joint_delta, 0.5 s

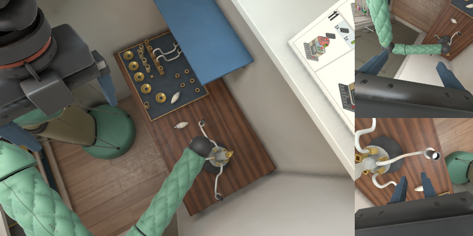R joints 68 59 -83 109 73 -85 -48, 711 -353 266, -1 -5 -100, -99 -13 2, 32. L joints 124 2 -72 91 126 -89 43, 464 -316 933, -6 -28 -96, 83 51 -20, 110. Torso joints 921. Base. Camera 601 -400 1215, 5 24 -97, 99 -11 2

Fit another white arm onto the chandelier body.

R500427458572468498348500 L500499500500500500501500 B500500500
